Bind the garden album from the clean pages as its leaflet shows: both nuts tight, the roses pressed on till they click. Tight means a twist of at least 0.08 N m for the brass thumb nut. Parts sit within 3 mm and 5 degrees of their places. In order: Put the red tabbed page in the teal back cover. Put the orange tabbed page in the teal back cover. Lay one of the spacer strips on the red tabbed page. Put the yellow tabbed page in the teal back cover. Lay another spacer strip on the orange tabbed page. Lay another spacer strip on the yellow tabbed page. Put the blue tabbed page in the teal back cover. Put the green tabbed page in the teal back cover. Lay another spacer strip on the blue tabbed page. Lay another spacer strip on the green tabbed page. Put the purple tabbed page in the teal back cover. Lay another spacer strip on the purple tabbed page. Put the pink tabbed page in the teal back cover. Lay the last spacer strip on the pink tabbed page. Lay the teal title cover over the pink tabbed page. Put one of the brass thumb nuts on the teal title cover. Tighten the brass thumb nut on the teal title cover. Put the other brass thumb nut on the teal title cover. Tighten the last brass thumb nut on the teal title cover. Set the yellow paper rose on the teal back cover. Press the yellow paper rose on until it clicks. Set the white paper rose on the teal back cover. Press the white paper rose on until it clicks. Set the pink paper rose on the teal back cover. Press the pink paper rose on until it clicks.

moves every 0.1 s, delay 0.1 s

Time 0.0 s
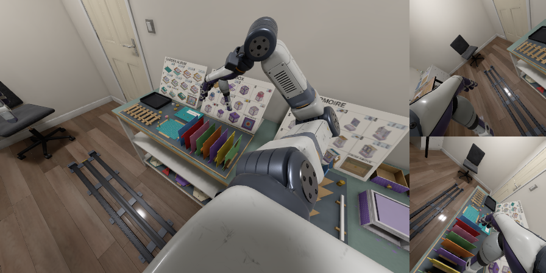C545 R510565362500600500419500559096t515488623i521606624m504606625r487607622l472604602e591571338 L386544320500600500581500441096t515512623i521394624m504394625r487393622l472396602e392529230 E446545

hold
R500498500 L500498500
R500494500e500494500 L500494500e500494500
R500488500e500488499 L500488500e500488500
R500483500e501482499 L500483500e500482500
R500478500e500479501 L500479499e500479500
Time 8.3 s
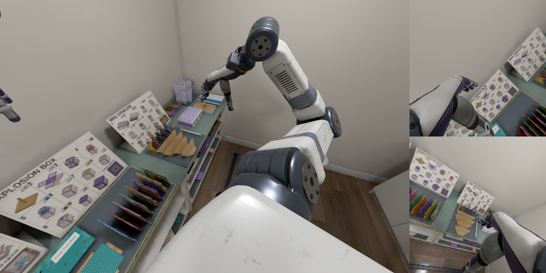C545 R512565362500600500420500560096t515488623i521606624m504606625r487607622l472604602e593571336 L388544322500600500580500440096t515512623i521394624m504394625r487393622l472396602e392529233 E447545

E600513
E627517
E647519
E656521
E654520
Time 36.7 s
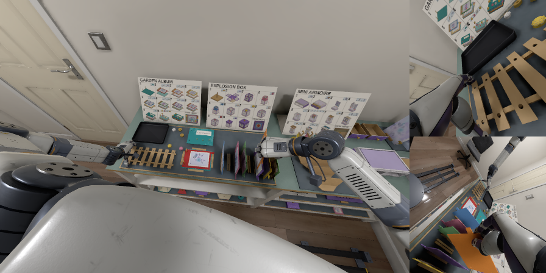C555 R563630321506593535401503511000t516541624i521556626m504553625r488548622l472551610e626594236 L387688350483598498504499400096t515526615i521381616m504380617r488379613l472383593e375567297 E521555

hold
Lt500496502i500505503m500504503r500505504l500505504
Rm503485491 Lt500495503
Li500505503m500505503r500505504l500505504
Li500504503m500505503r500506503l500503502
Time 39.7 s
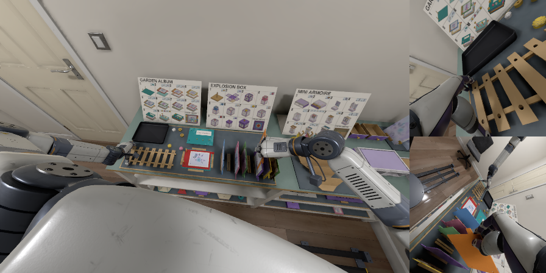C555 R563630321506593535401503511000t515541624i521555625m502553625r488549622l472551610e626594236 L387688351483598499504499400096t515519619i521385620m504386621r488392622l473398603e374567297 E521555

L500500500
L500499500
L500496500
L500492500
L501483500
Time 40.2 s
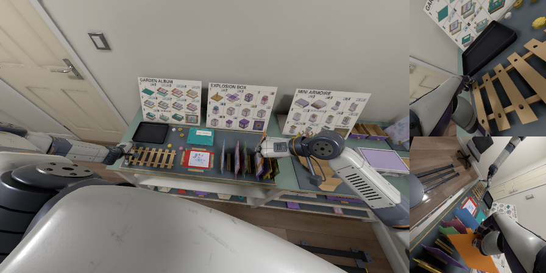C555 R563630321506593535401503511000t515541624i521555625m502553625r488549622l472551610e626594236 L387687350483598498504499400096t515519619i521386620m504388622r488392622l473398603e374566297 E521555

L505475500
L522473500
L541478499500501500500
L553487497
L559495497500501500500
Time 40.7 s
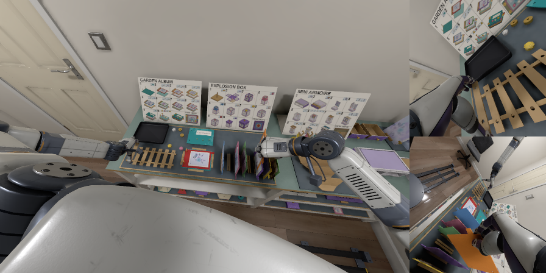C555 R563630321507593535401503511000t515541624i521555625m502553625r488549622l472551610e626594236 L399676350483598499503499400096t515519619i521386620m504388622r488392622l473397603e372560295 E521555

L561500497500501500500e513522518
L561501497
L560500498500501500500
L560501496
L561500497500501500500
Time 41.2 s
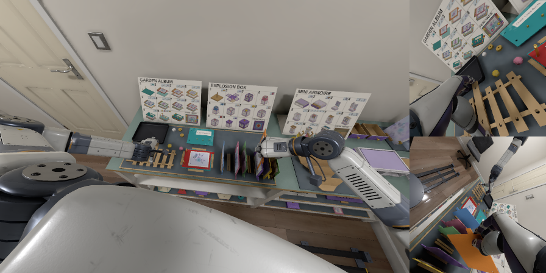C555 R563630321507593535401503511000t515541624i521555625m502553625r488549622l472551610e626594236 L430676348482598499502499400096t515519619i521386620m504388622r488392622l473397603e379570303 E521555

L561500498500501500500
L560500497e532530522
L557500497500501500500e535528521
L548500497
L535500498500501500500
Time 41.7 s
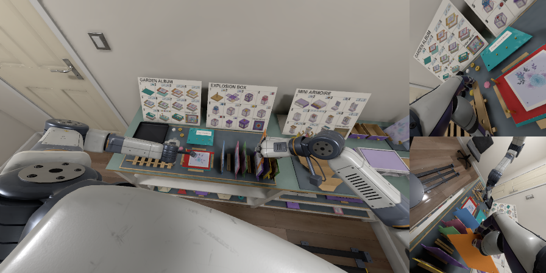C555 R563630321507593535401503511000t515541624i521555625m502553625r488549622l472551610e626594236 L460676347482598499500499400096t515519619i521386620m504388622r488392622l473397603e394586313 E521555

Rt499538477i498471483 L518500499
L505500500
hold
hold
L507502499501500498500
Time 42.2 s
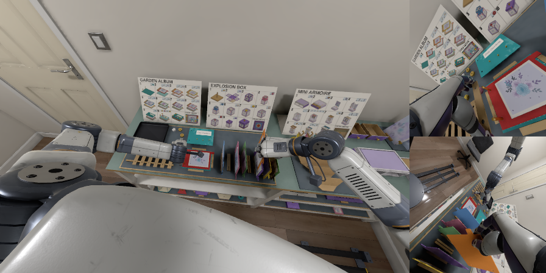C555 R563630321506593535401503511000t514541624i521555625m502553625r488549622l472551610e626594236 L467676347482598499499499400096t515519619i521386620m504388622r488392622l473397603e400591316 E521555

L512504498502500497500
L510505498
L503505499
L500506500
L500506500
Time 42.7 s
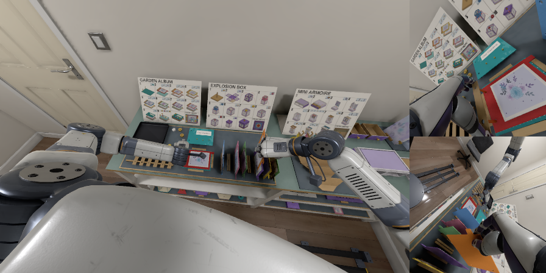C555 R563630321506593535401503511000t514541624i521555625m502553625r488549622l472551610e626594236 L470678346485599501500501400096t515519619i521386620m504388622r488392622l473396603e402594316 E521555

L500505500
L500504500
L500503500
hold
hold
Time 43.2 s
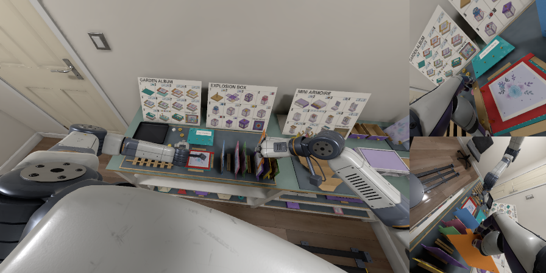C555 R563630321506593535401503511000t514541624i521555625m502553625r488549622l472551610e626594236 L471680346485599501499501400096t515519619i521386620m504388622r488392622l473396602e403595316 E521555

hold
R493499499500497503500 L500509500
R486498498500494507500 L500516500
R481498499500491512500 L500513500
R480499499500488516500 L500505500t500499500
R482501500500487517500 Lt500499500i500501500l500499500
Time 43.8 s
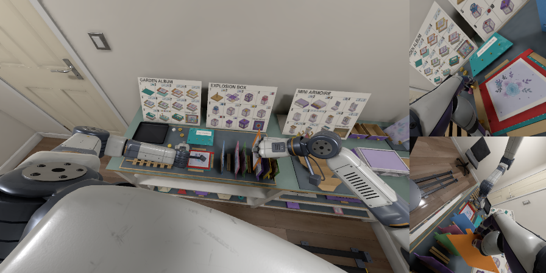C555 R558629320495593535400493504000t514541624i521555625m502553625r488549622l472551610e625596236 L471684346485599501499501400096t515519619i521386620m504388622r488392622l473396602e404597315 E521555

R485502501500487517500 L500498500t500501499i500499499m500499499r500499499e500496503
R486503502500487517500 L500486500t499503499i500497498m500496498r500496498l500497498
R486505503499486517500 L500471501501502499500t500506497i500495497m500494496r500494497l500495497
R486506504499486517500 L501457498505509497500t500508495i500492494m500491494r500488492l500488490
R486507505500486517500 L502450497510517494500t501506496i500494496r500491493
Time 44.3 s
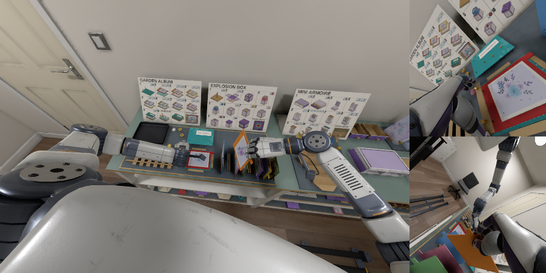C555 R548630321459587529409464481000t514541624i521555625m502553625r488549622l472551610e618604240 L471679346485599502498501400096t515523617i521382618m504384619r488389620l473393600e402594316 E521555

R485508506500487517500 L506451493514523492500i500497497r500492494l499493494e469470490
R484509507500487517500 L509457491515525492500t500501499r500495497
R483510508500487517500 L514465489515525492500i500501500m500499500l499496496
R482512509500486517500 L519471488515525492500l499497497
R479513510499486516500 L523475486515526491500
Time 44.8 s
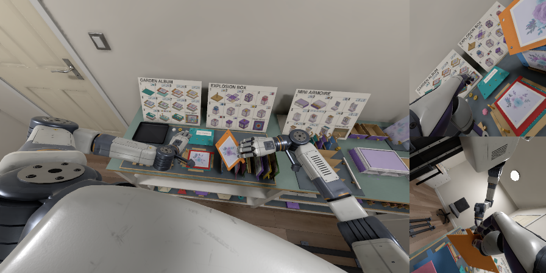C555 R539634323429569515432438461000t514541624i521555625m502553625r488549622l472551610e605612251 L475656344503596527464526410096t515529613i521377613m504378615r488377611l472383593e389581311 E521555

R475513511499486516500 L526477484515526491500
R470514511500487516500 L530481483515525491500
R467514510500487516500 L533483482514524491500e502503501
R469512508500489513500 L531487483512520493500
R474508506500492509500 L527489486509516495500
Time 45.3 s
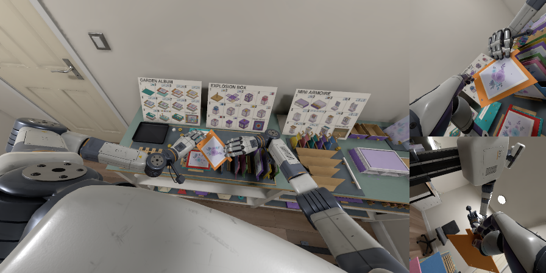C555 R525640328410544495464422448000t514541624i521555625m502553625r488549622l472551610e583613271 L490644336532584544437553444096t515529613i521378613m504377615r488376611l471382591e385579308 E521555

R485505503500496504500 L516494492504509497500
L506497497
L501499499500500499500
R501500500
hold
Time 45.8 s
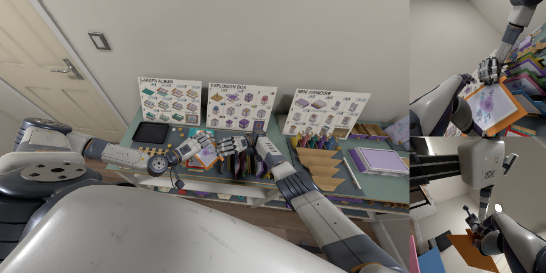C555 R518641329407536488475419446000t514541624i521555625m502553625r488549622l472551610e571609280 L498640332543578545432561459096t515529613i521378613m504377615r488376611l471382591e386580309 E521555

hold
hold
L501506504499499500500
L503512508497499500500
L505515510495499500500
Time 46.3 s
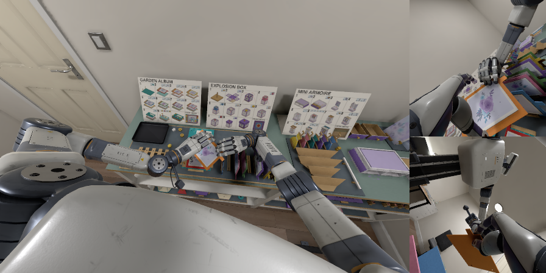C555 R518642329408536488475419446000t514541624i521555625m502553625r488549622l472551610e571609279 L498641333543579545433561458096t515529613i521378613m504377615r488376611l471382591e387581309 E521555

Rt500538478i498471483r500496498 L506516510495499501500
L506515508497499501500
L505512506t500497502i500502502m500503502r500503502l500501501
Rm503486492r501499499 L504508503t500499501i500501501m500502501
L503504501t500499501i500504503m500504503r500504503l500503502
